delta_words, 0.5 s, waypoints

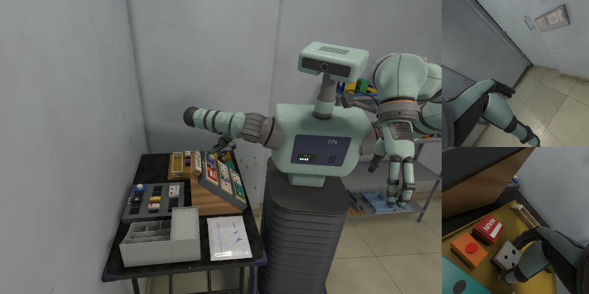R -33 747 1215, 0 100 0, -99 0 -13, 56, tips 13 5 105, 18 73 106, 3 74 105. L 301 280 389, 0 100 0, 12 0 99, 81, tips 13 10 103, 18 -89 104, 3 -90 105. Base. Camera 783, 0 47 88, 100 -1 0

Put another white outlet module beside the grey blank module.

R right 0 close 11t500506500i500494500m500493500 L right 0 B500500500
